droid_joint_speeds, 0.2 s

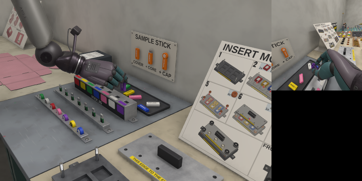R joints -12 55 -13 113 40 -50 52, 615 -85 113, 74 6 -67, 27 -94 21, 5, tips 15 33 124, 15 62 125, 7 44 67, -10 41 60, -22 41 55. Torso joints 737. Base. Camera 145 -735 447, 58 70 -42, 78 -63 1

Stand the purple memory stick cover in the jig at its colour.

[0.27, 0.05, 0.15, 0.06, 0.03, -0.17, 0.60, 1.00, 0.000, 0.000, 0.000, 0.000, 0.000, 0.000, 0.000, 0.000, 0.000, 0.000, 0.000, 0.000, 0.000, 0.000, 0.000, 0.000, 0.000, 0.000, 0.00]
